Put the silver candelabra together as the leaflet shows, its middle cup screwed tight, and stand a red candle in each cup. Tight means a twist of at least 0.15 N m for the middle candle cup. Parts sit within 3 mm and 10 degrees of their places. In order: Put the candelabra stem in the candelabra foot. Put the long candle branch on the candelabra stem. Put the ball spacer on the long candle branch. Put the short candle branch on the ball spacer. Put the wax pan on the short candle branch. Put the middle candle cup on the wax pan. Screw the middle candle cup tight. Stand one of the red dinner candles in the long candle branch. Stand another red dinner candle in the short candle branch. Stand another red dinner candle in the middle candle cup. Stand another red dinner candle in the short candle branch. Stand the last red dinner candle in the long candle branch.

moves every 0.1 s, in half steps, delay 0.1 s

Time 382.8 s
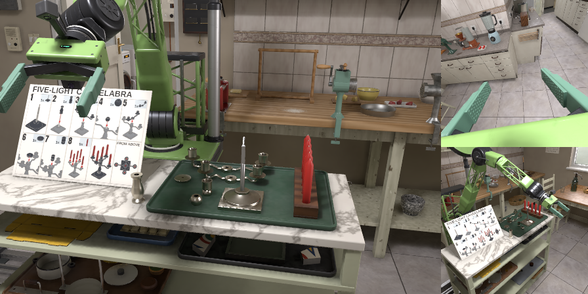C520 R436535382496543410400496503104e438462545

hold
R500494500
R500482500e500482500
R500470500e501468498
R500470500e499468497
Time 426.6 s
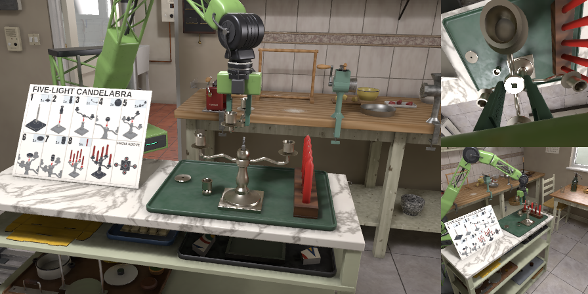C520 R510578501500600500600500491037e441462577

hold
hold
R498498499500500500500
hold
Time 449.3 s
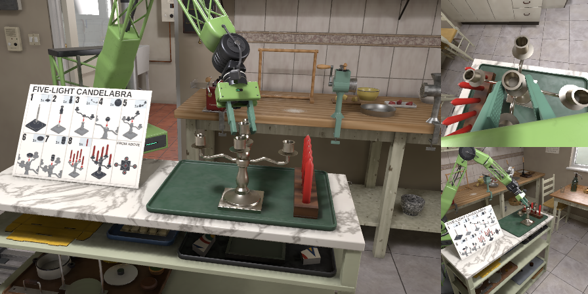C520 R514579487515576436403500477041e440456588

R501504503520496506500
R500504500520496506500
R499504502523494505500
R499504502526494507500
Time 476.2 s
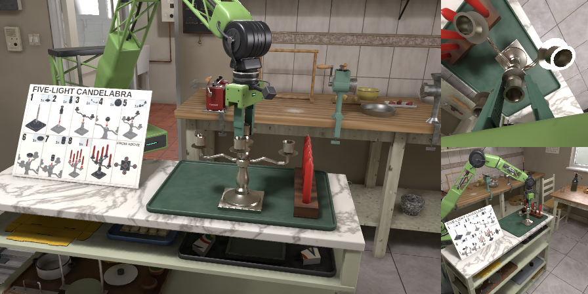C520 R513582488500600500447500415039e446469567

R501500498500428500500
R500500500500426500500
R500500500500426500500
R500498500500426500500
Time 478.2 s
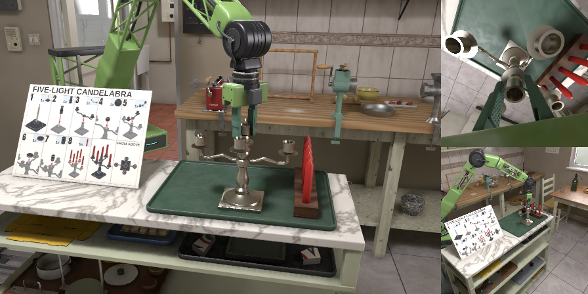C520 R513582488500600500576500564039e446469567

hold
hold
R500500500500500500481
hold
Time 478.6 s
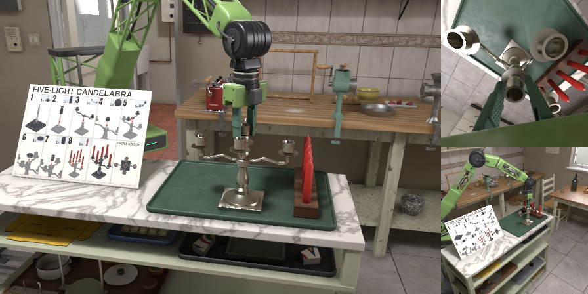C520 R513582488500600500574500567039e446469567

hold
hold
hold
hold
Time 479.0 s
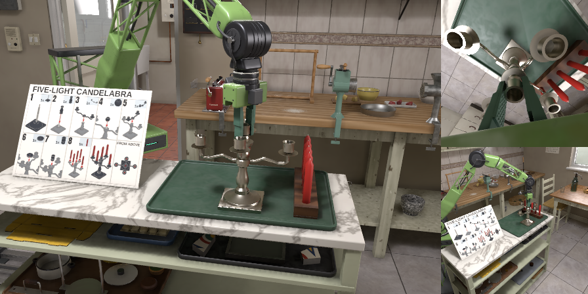C520 R513582488500600500574500567028e446469567

R500500500500506500500
R500502500500520500500
R500502500500538500500
R500502500500560500500
R500502500500574500500
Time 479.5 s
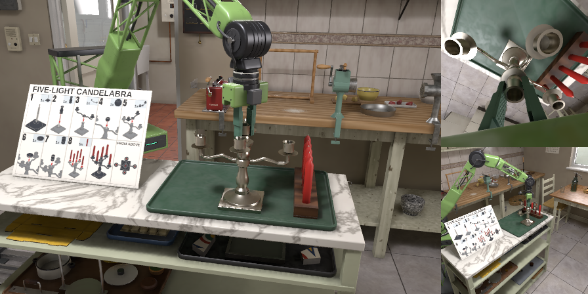C520 R513582488500600500584500555028e446469567

R500502500500580500500
R500502500500580500500
R500502500500578500500
R500502500500580500500
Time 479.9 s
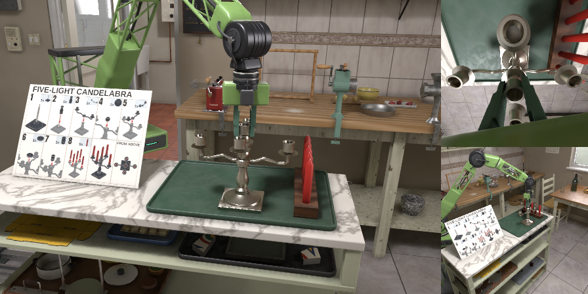C520 R513582488500600500600500491028e446469567

R500502500500580500500
R500502500500578500500
R500502500500578500500
R500502500500576500500
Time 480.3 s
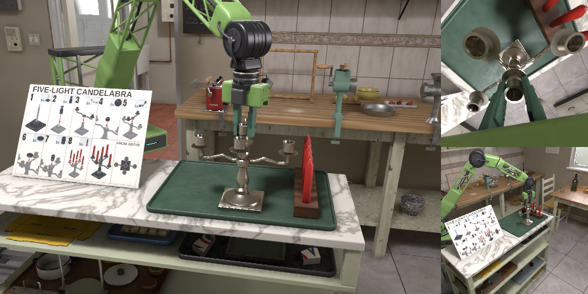C520 R513582488500600500576500435028e446469567

R500502500500564500500
R500502500500554500500
R500502500500552500500
R500502500500552500500
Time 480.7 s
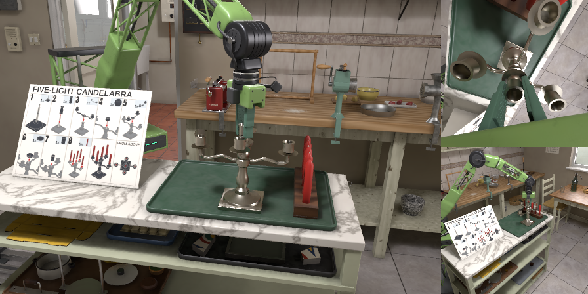C520 R513582488500600500538500407028e446469567

R500502500500552500500
R500502500500552500500
R500502500500554500500
R500502500500546500500
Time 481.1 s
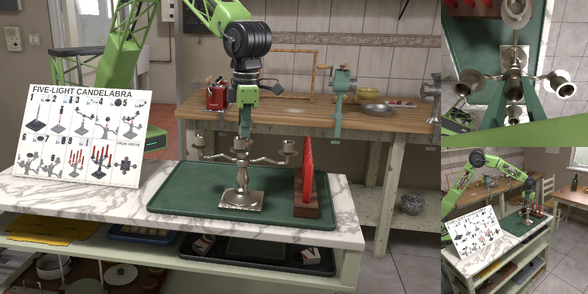C520 R513582488500600500499500400028e446469567

R500502500500524500500
hold
hold
R500502500500502500514
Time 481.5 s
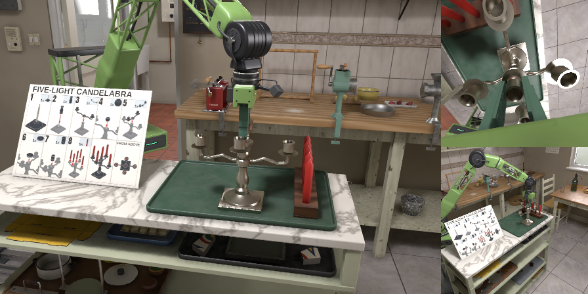C520 R513582488500600500484500401028e446469567

hold
hold
hold
R500500500500488500500
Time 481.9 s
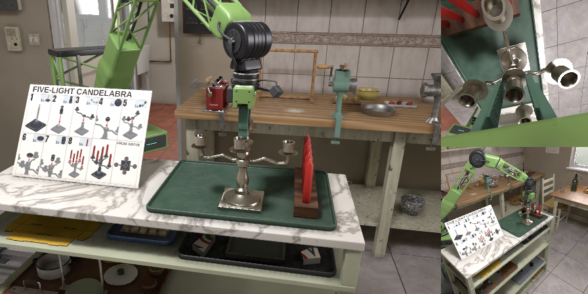C520 R513583488500600500483500401042e446469567

R500500500500456500500
R500500500500432500500
R500500500500424500500
R500500500500422500500
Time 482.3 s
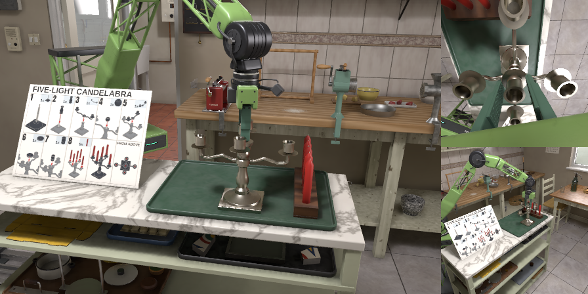C520 R513583488500600500520500402042e446469567

R500500500501422498500
R500500500501422498500
R501500498500422500500
R500500500500422500500
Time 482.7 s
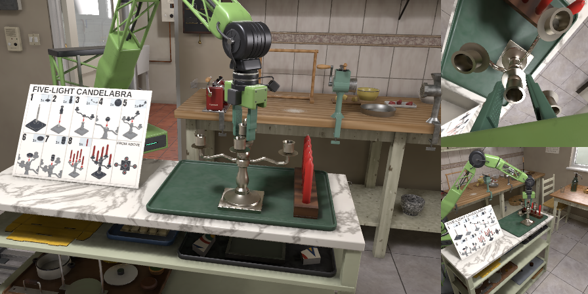C520 R513583488500600500567500426042e446469567

R500500500500422500500
R500500500500424500500
R500500500500424500500
R500500500500422500500
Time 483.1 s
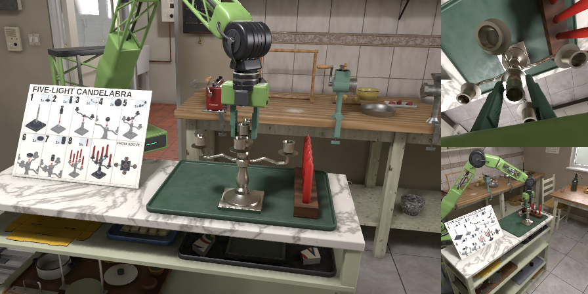C520 R513583488500600500599500484042e446469567

R500500500500422500500
R500500500500422500500
R500500500500422500500
R500500500500422500500
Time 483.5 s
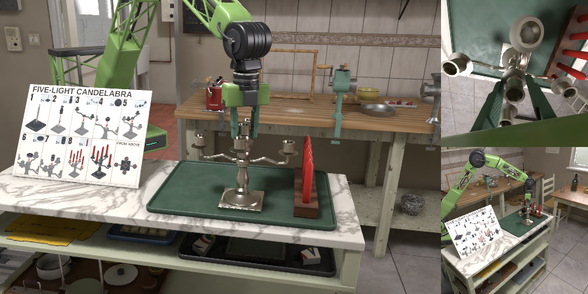C520 R513583488500600500593500537042e446469567

R500500500500422500500
R500500500500424500500
R500500500500424500500
R500500500500422500500
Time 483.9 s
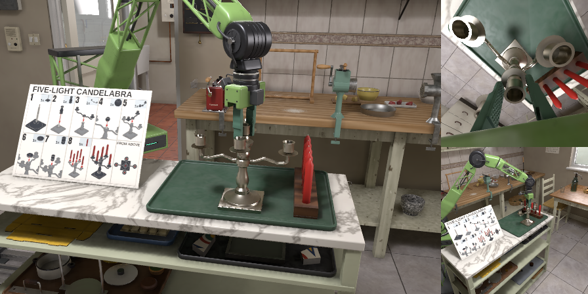C520 R513583488500600500550500587042e446469567

R500500500500422500500
R500500500500422500500
R500500500500422500500
R506492502500436500500
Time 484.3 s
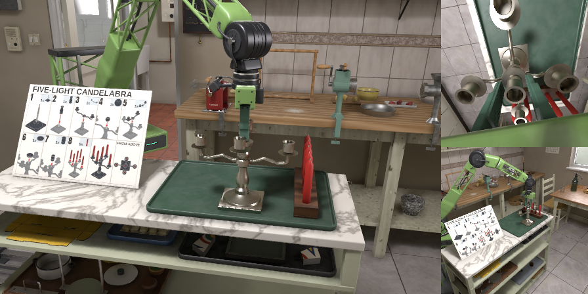C520 R513583488500600500491500600042e446469567

R522476507500466500500
R537470509497484501500
R546480510492482502500
R548492507489476502500
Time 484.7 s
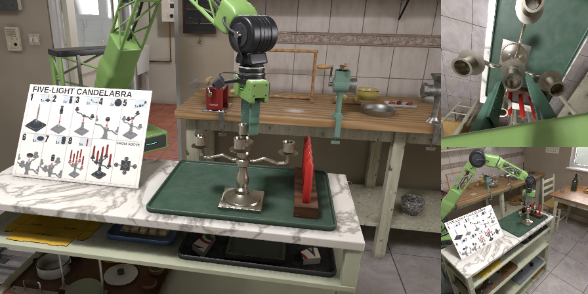C520 R518578489500600499466501594042e448469569

R543502506488472504500
R537506502486470503500
R534506503488470504500
R531506503487472506500
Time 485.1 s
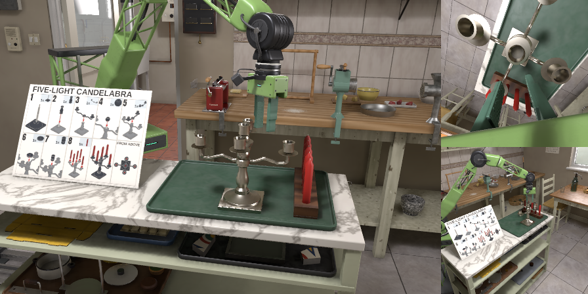C520 R527578491498599490447508585042e453470572

R531506503487472506500
R531504503488470507500
R529504499487470509500
R529506502487472509500
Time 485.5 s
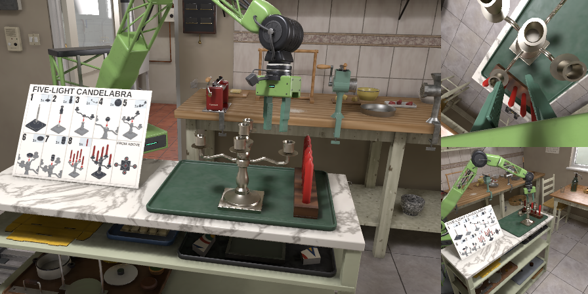C520 R534579491497598480429512570042e458471575

R528504504487472509500
R529504502486472510500
R531504503488472511500
R532504502488472511500
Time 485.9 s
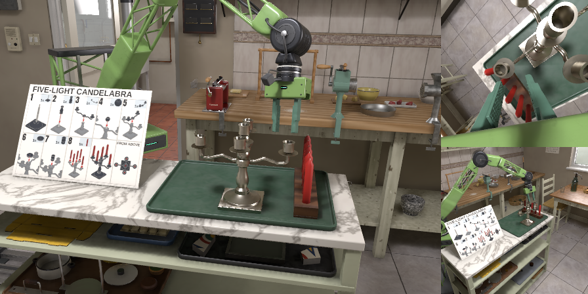C520 R541580492495595470415512551042e462473578

R532506502487472513500
R534506505489472514500
R538508503489472514500
R539512501490476512500
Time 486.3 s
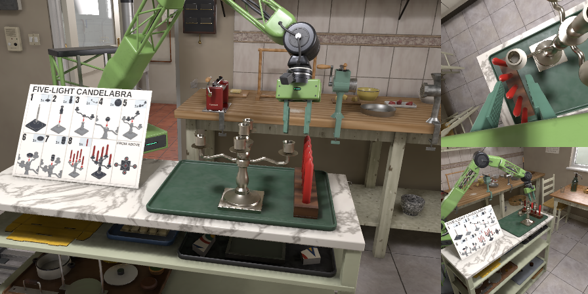C520 R548581492493592460405506530042e468475580

R538518500492482509500
R530520498494488506500
R517512499
R506504499
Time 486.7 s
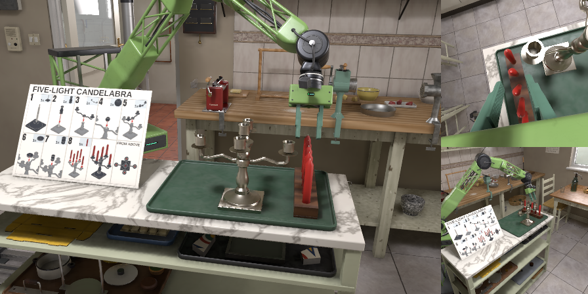C520 R557585492493588454401500515042e475480581

R500500500500500500500
hold
R500500500
hold
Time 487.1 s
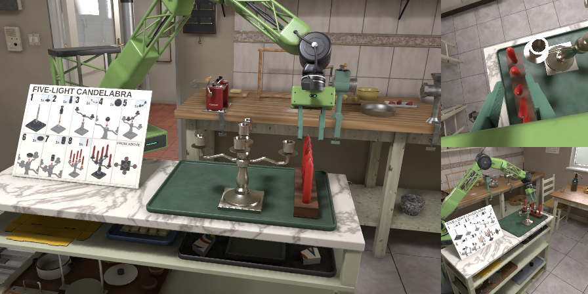C520 R557585492493588454401500515042e475480581

R499510494500500500492
R497532486
R495554475
R494568468
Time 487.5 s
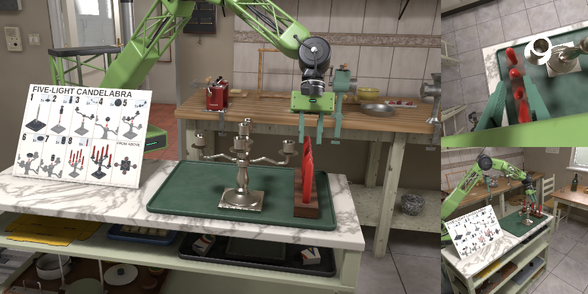C520 R556592489493588454401500515034e477483578

R496568469
R496554476
R496534483
hold
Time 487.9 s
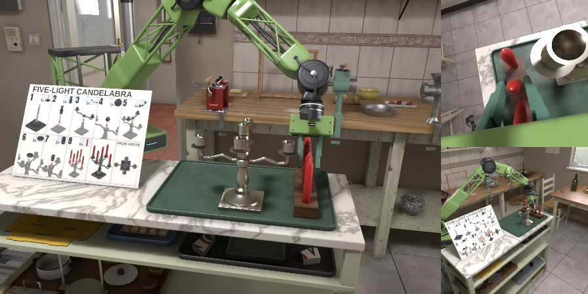C520 R556604484493588454401500515034e480489572

R501504498
hold
R500500500
R500500500500500500480
hold
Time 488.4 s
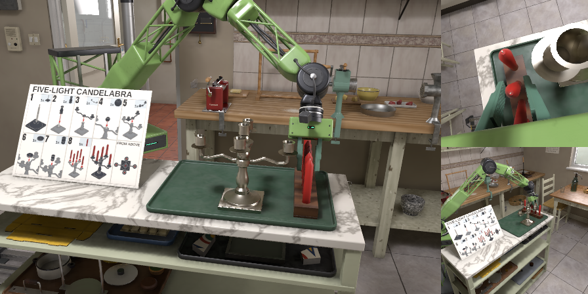C520 R556604484493588454401500515032e480490572

R500500500
hold
hold
hold
R500488500
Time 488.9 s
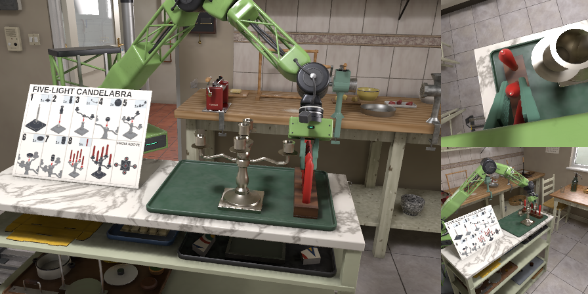C520 R556604484493588454401500515019e480490572

R500454500
R500424500
R499410502
R500406500
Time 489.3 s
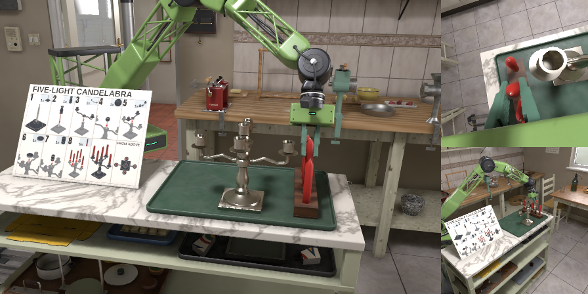C520 R556593484493588454401500515019e477486574

R500400500500498500500
R497396501500494500500
R487398501500490500500
R475402503500488500500
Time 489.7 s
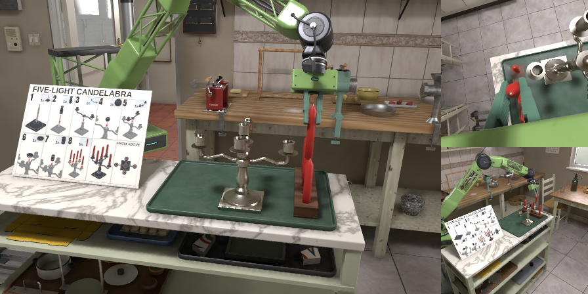C520 R555567484495588453401500511019e469476579

R458410506500488500500
R441422510500486500500
R423438510500484500500
R411454512502484501500
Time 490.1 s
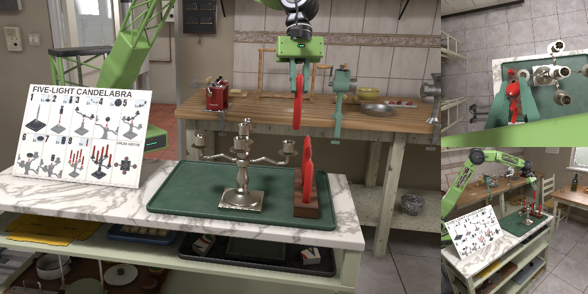C520 R544551485499588453400500501019e459468584

R408464514502484501500
R403470514500484500500
R401472513500486500500
R403478514500486500500
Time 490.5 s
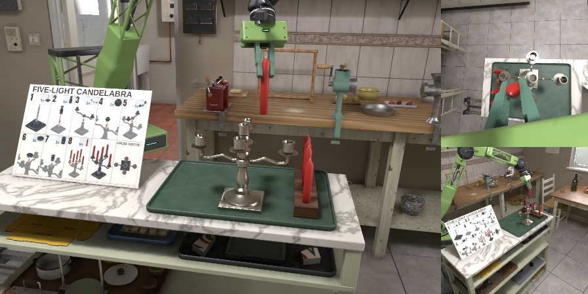C520 R520543489506588453401500488019e436452593

R403490514500486500500
R406508513500488500500
R421542511500490500500
R445564508501494503500
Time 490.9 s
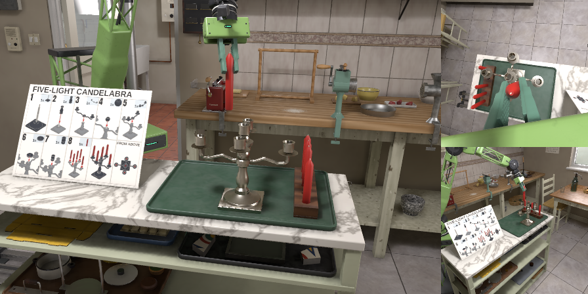C520 R502544491511588454402501479019e423446599

R472564503501498503500
R492546502
R497524501
hold
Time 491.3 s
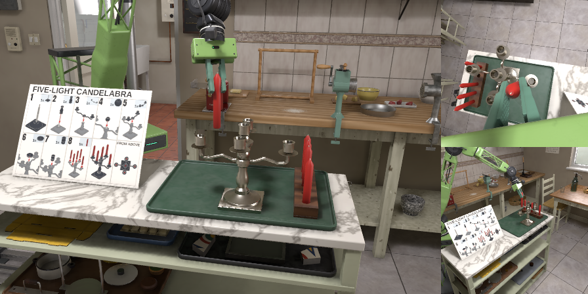C520 R496556492510588454403499477019e422446598

hold
R500500500
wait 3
R479504496
R456506491
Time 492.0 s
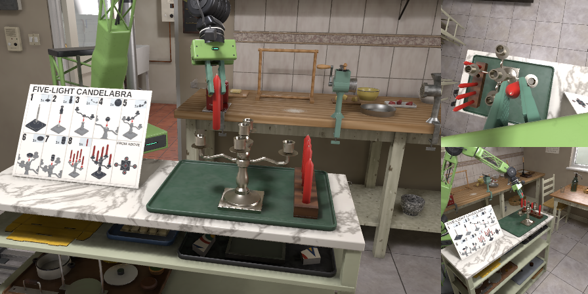C520 R496556492510588454403499477019e422446598

R452504490501500498500
R464504493
R477510495
R489512498
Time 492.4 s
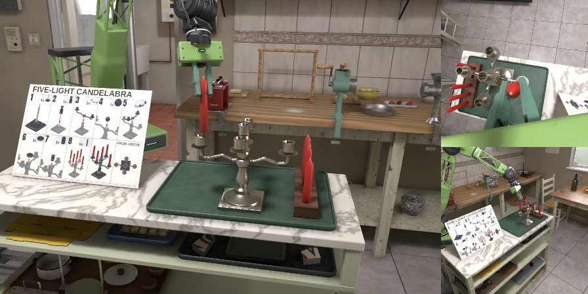C520 R487557490511588454403500477019e417445598

R497514501
R499516502
R500518500
R500518500
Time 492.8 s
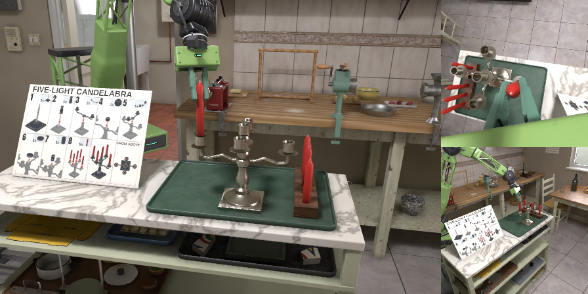C520 R486561490511588454403500477019e417445597

R500518500
R500518500
R500514500
R500510500
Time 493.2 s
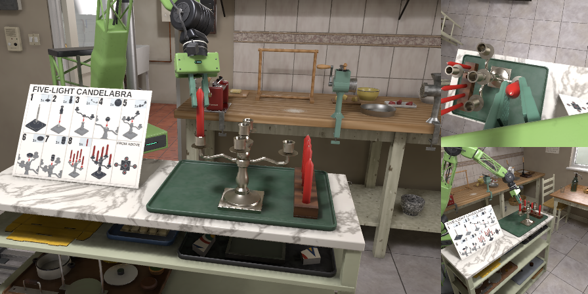C520 R486565490511588454403500477019e419446595

R500506500
hold
hold
R500502500500500500515
hold
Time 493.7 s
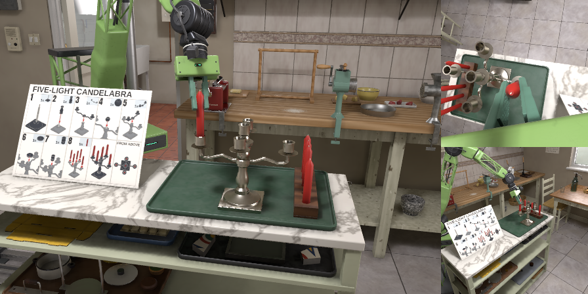C520 R486566490511588454403500477019e419446595

hold
hold
hold
hold
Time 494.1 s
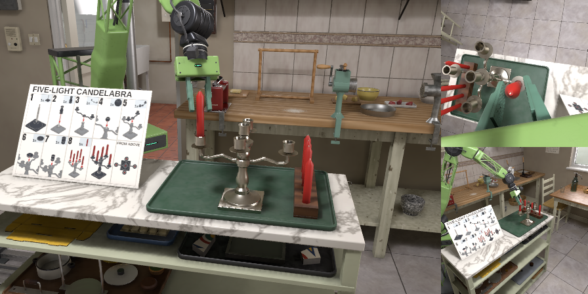C520 R486566490511588454403500477034e419446595

R500484500
R500456500
R500426500500504500500
R503408499503510499500
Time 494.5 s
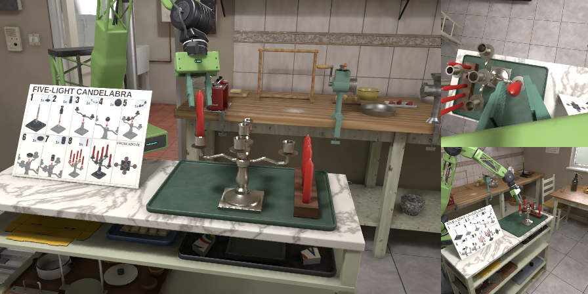C520 R486562490511588454403500477034e418445596

R524424496504518500500
R556464491504526500500
R580508487504530500500
R581532488504530500500
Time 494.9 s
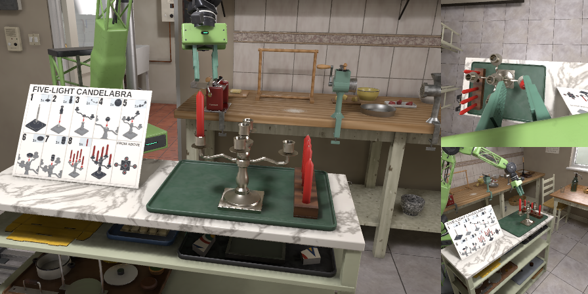C520 R492547489505589456400501490034e419445598

R577542487504530500500
R574544488502532501500
R570542490502532501500
R569540492502532501500
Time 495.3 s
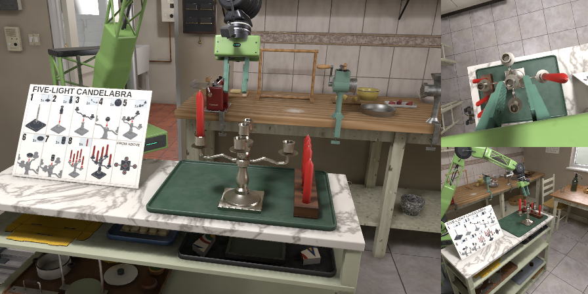C520 R509555487494591459401500514034e436454589

R567540488499532502500
R569538489499530502500
R570538490497530501500
R571542489496532502500
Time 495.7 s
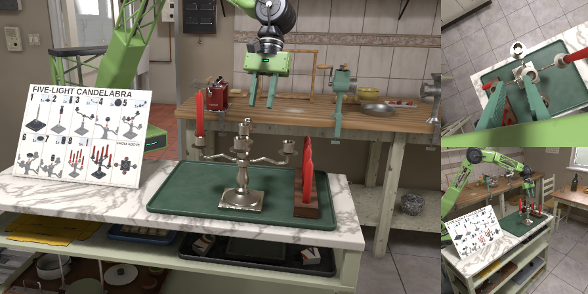C520 R526564484482591462409499541034e458469579

R573542490496532502500
R577544487496530502500
R581546488495528504500
R587552487493528503500
